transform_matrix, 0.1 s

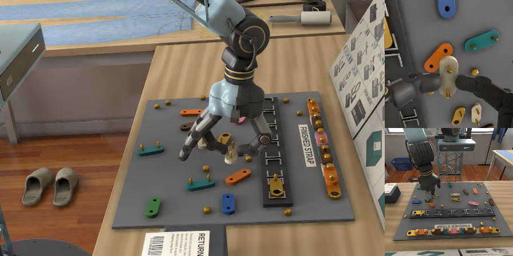R 664 -138 828, -14 2 -99, -98 10 14, 18, tips 0 -23 158, 30 100 174, 0 19 160, -30 98 175. Camera 714 -1305 1512, -10 88 -47, 99 6 -9
matrix: -0.102 -0.985 -0.139 0.664 -0.995 0.101 0.020 -0.138 -0.005 0.140 -0.990 0.828; gripper: 0.018; thumb: 0.000 -0.023 0.158; index: 0.030 0.100 0.174; middle: 0.000 0.019 0.160; ring: -0.030 0.098 0.175

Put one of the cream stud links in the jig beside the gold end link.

matrix: -0.050 -0.989 -0.140 0.715 -0.999 0.049 0.012 -0.135 -0.005 0.140 -0.990 0.825; gripper: 0.004; thumb: 0.000 -0.018 0.155; index: 0.030 0.096 0.176; middle: 0.000 0.012 0.157; ring: -0.030 0.096 0.176
